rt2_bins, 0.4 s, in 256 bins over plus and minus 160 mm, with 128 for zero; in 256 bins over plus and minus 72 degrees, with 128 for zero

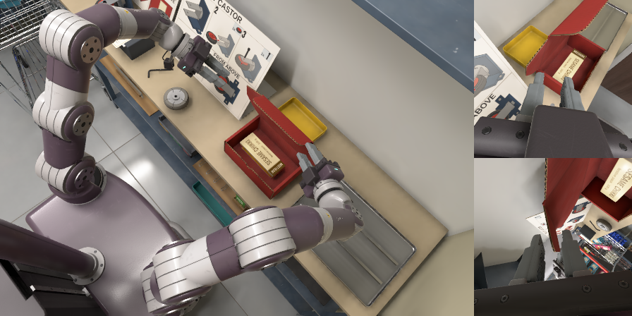R 523 -192 264, 50 78 -38, -64 4 -77, 26. L 523 128 266, 34 -74 -57, -91 -41 -1, 26. Base. Camera 104 -296 1073, 31 25 -92, 71 -71 5

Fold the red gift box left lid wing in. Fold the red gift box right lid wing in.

0 150 99 111 125 169 124 184 155 119 111 135 124 106 185 128 128 128
